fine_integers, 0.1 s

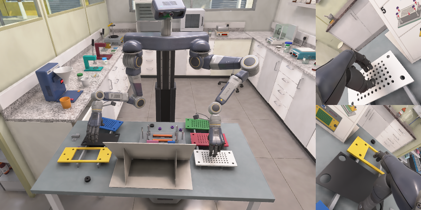R 363 -405 76, 4 0 -100, 100 -1 4, 96, tips 15 -36 107, 21 130 108, 4 127 111, -14 128 107, -31 118 91. L 506 247 77, 5 0 -100, -100 3 -5, 24, tips 15 -27 124, 23 -66 126, 6 -67 125, -10 -40 66, -21 -39 59. Base. Camera 1283 -4 854, -85 -4 -52, -3 100 -2
36272,-40470,7606,22151,21906,437,9600,1465,-3620,10732,2116,12952,10792,410,12660,11098,-1389,12764,10657,-3115,11818,9136,50587,24744,7728,-21669,22248,-541,2438,1504,-2707,12428,2346,-6630,12569,648,-6661,12517,-991,-4026,6611,-2108,-3906,5944,0,0,0

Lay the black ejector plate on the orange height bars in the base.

36279,-40481,7571,22153,21903,437,9600,1465,-3220,11032,2116,12552,11092,410,12560,11197,-1289,12664,10856,-2948,12181,8746,50596,24741,7720,-21670,22249,-546,2406,1489,-2673,12432,2336,-6683,12532,680,-6736,12521,-998,-4036,6620,-2158,-3904,5952,0,3,1
